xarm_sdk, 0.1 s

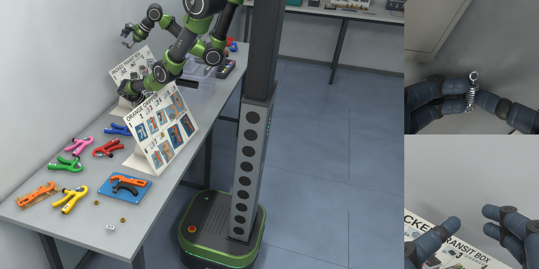R 613 -92 411, 87 -20 -45, 23 -65 72, 24, tips 0 -21 146, 12 20 147, -12 20 147. L 461 15 0, -7 -4 -100, -85 -52 8, 5, tips 0 11 128, 12 -11 130, -12 -11 130. Base. Camera -315 1415 1035, 26 -78 -57, -94 -33 3
right.set_servo_cartesian([612.9, -91.6, 411.0, 122.1, -31.3, 58.7])
right.set_gripper_position(159)
right.move_thumb(0.0, -20.8, 145.6)
right.move_index(11.5, 19.9, 146.9)
right.move_middle(-11.5, 19.9, 146.9)
left.set_servo_cartesian([461.1, 14.9, 0.4, 175.5, 0.0, -58.8])
left.set_gripper_position(35)
left.move_thumb(0.0, 11.1, 127.9)
left.move_index(11.5, -11.0, 129.7)
left.move_middle(-11.5, -11.4, 129.7)
base.move(0.0, 0.0, 0.0)

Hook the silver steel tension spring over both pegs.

right.set_servo_cartesian([612.7, -91.8, 411.0, 121.9, -31.3, 58.8])
right.set_gripper_position(160)
right.move_thumb(0.0, -21.1, 145.7)
right.move_index(11.5, 20.1, 147.0)
right.move_middle(-11.5, 20.1, 147.0)
left.set_servo_cartesian([461.2, 14.8, 2.6, 175.5, 0.0, -58.8])
left.set_gripper_position(0)
left.move_thumb(0.0, 5.7, 125.4)
left.move_index(11.5, -6.3, 128.1)
left.move_middle(-11.5, -5.9, 128.0)
